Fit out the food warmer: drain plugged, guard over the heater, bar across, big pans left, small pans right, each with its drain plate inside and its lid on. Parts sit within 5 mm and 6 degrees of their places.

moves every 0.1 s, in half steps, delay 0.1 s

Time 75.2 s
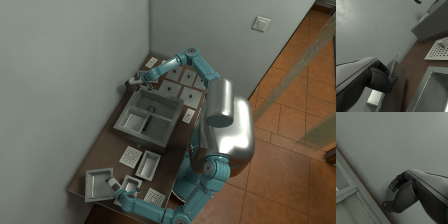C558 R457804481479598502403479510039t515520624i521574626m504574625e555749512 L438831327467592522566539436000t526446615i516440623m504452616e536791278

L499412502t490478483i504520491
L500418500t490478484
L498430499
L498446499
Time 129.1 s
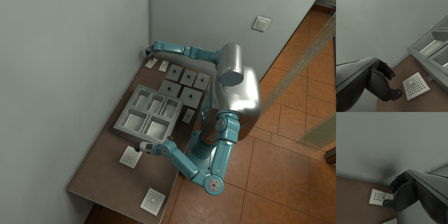C558 R484823579506600502446501584030t515524624i521569625m504569625e568781554 L483803369480598505595521476040t515480624i521426625m505425625e570761311

R508530552499534507500
R506536542500530506500
R505542534499524504500
R503542521
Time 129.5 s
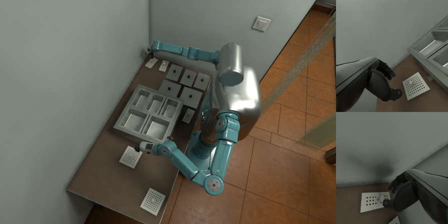C558 R486830590501600501468500595030t515524624i521569625m504569625e565781551 L483803369480598505595521476040t515480624i521426625m505425625e570761311

R501538511502504501500
R500524503
hold
R500500500500500500500
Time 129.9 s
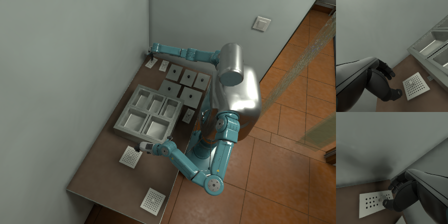C558 R486837593500600500474500597030t515524624i521569625m504569625e563782549 L483803369480598505595521476040t515480624i521426625m505425625e570761311

hold
R500500500
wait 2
R502520501
R504538501500498500500
R503542500
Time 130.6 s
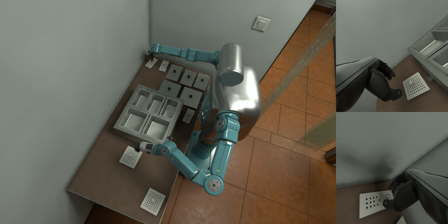C558 R486839593500600500474500597030t515524624i521569625m504569625e563782548 L483803369480598505595521476040t515480624i521426625m505425625e570761311

R500532500
R498518499
hold
hold
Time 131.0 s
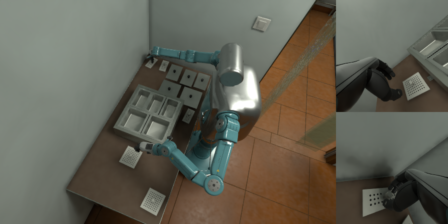C558 R486846593500600500473500596030t515524624i521569625m504569625e562784546 L483803369480598505595521476040t515480624i521426625m505425625e570761311

hold
Rt500505500i500496500m500495500
hold
Rt500505500i500495500m500495500
Rt500504500i500495500m500495500
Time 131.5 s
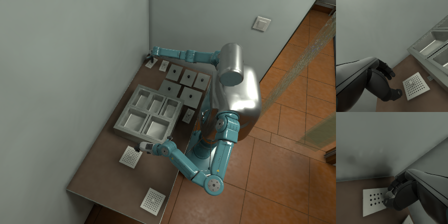C558 R486846593500600500473500596022t515528624i521565625m504565625e562784546 L483803369480598505595521476040t515480624i521426625m505425625e570761311

Rt500504500i500495500m500495500
Ri500495500m500495500
Rt500504500i500495500m500495500
Rt500499500i500500499m500495500
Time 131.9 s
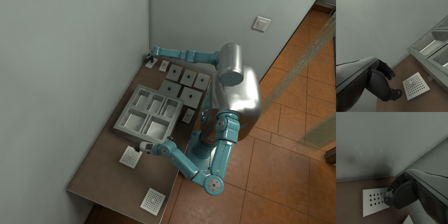C558 R487846593500600500473500596013t515532624i521561626m504559625e562784546 L483803369480598505595521476040t515480624i521426625m505425625e570761311

Ri500501500m500494500
Rt500504499i500496499m500499499
Rt501510498i500493499m500500499
hold
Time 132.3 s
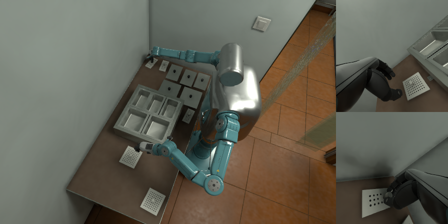C558 R487846593500600500473500596012t515531624i521559625m504556626e562784546 L483803369480598505595521476040t515480624i521426625m505425625e570761311

R500488497500498500500m500498499
R498468490500496500500t501509498i499493498
R497456479501488496500e517494520
R495456464501476490500
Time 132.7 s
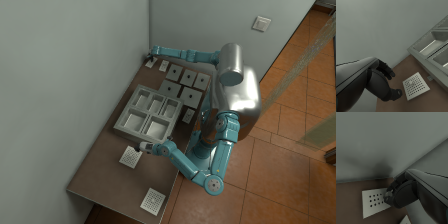C558 R486841591500600500471500596010t515533625i521559626m504557625e563784548 L483803369480598505595521476040t515480624i521426625m505425625e570761311

R493460454500468484500t501509497
R489462448499466483500t501510497i499492497
R491462447498466485500t501511496i499491496m501497498
R492462445496466486500t501512496
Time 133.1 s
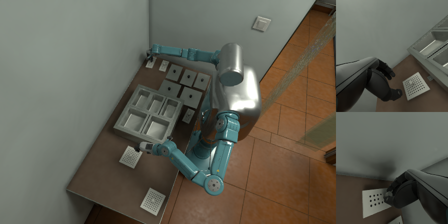C558 R485833581510599502450504587010t515533624i521559626m504556625e565782550 L483803369480598505595521476040t515480624i521426625m505425625e570761311

R492462445496464486500
R491460444495464490500i500491497
R492460442495464496500
R495458442495464503500
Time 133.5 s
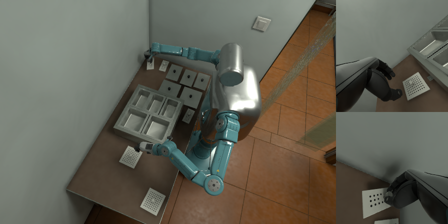C558 R483825570517598503430510571010t515533624i521559625m504556625e565781551 L483803369480598505595521476040t515480624i521426625m505425625e570761311

R496460444493464508500
R495462445494466513500
R497464449496468517500
R498464451497470519500e530498521
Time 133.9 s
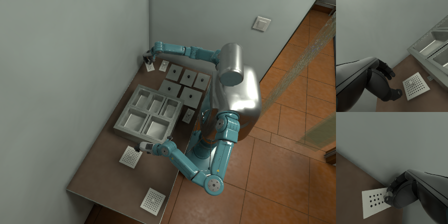C558 R482816558509599504413506550009t515533624i522559625m504557625e569781554 L483803369480598505595521476040t515480624i521426625m505425625e570761311

R497466452499470520500
R497468452499470523500
R498468453500470524500
R500468455502470523500
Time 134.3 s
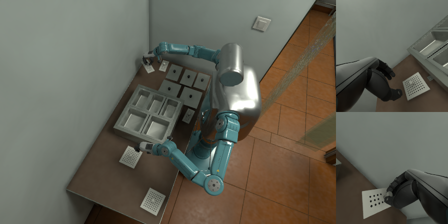C558 R481809547493600504405492529009t515533624i522559625m504557625e575781558 L483803369480598505595521476040t515480624i521426625m505425625e570761311

R499472459501474520500
R499478467501480514500
R499486480501486508500
hold
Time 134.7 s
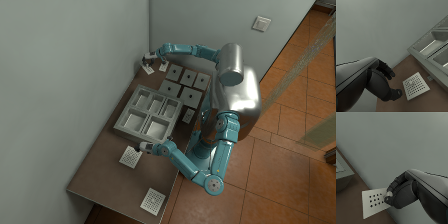C558 R480804540480598503403479512009t515533624i522559625m504557625e579781560 L483803369480598505595521476040t515480624i521426625m505425625e570761311

hold
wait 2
B500501499
B501508489
B503519472
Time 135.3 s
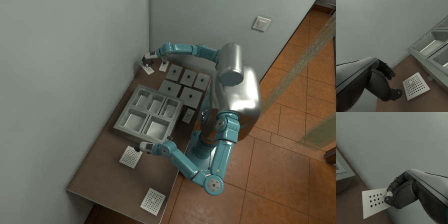C558 R480803539479598502403479511009t515533624i522559625m504557625e580781560 L483803369480598505595521476040t515480624i521426625m505425625e570761311

B505531456
B507539445
Rt502511497i499490497m500498500 B507541442
B507537447
